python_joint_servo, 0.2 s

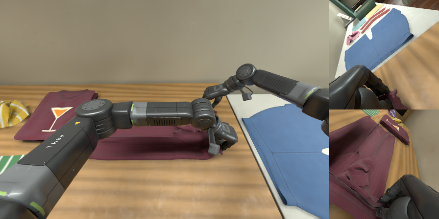R joints 86 44 -96 69 126 -60 -71, 548 -220 873, 1 3 -100, 12 99 3, 0, tips 16 38 126, 22 52 126, 3 51 126, -12 48 122, -28 49 109. L joints 74 -2 -88 90 71 -54 1, 337 -222 874, 1 -3 -100, 0 100 -3, 0, tips 14 -37 125, 22 -52 126, 4 -52 126, -13 -47 122, -28 -48 110. Torso joints 284. Base. Head 0 46. Camera 96 -3 1372, 66 0 -75, 0 -100 0
right.servo_j([1.497, 0.771, -1.680, 1.208, 2.203, -1.051, -1.248])
right.gripper.move(0.000)
right.move_thumb(0.016, 0.038, 0.126)
right.move_index(0.022, 0.052, 0.126)
right.move_middle(0.003, 0.051, 0.126)
right.move_ring(-0.012, 0.048, 0.122)
right.move_little(-0.028, 0.049, 0.109)
left.servo_j([1.300, -0.030, -1.539, 1.567, 1.232, -0.935, 0.022])
left.gripper.move(0.000)
left.move_thumb(0.014, -0.037, 0.125)
left.move_index(0.022, -0.052, 0.126)
left.move_middle(0.004, -0.052, 0.126)
left.move_ring(-0.013, -0.047, 0.122)
left.move_little(-0.028, -0.048, 0.110)
torso.move(0.284)
base.move(0.000, 0.000, 0.000)
head.move(0.000, 0.799)

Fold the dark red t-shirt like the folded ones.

right.servo_j([1.553, 0.754, -1.696, 1.262, 2.174, -1.040, -1.149])
right.move_thumb(0.018, 0.064, 0.115)
right.move_index(0.020, 0.037, 0.120)
right.move_middle(0.005, 0.044, 0.123)
left.servo_j([1.334, 0.048, -1.521, 1.666, 1.258, -0.932, 0.043])
left.move_thumb(0.017, -0.059, 0.116)
left.move_index(0.020, -0.038, 0.120)
left.move_middle(0.005, -0.045, 0.122)
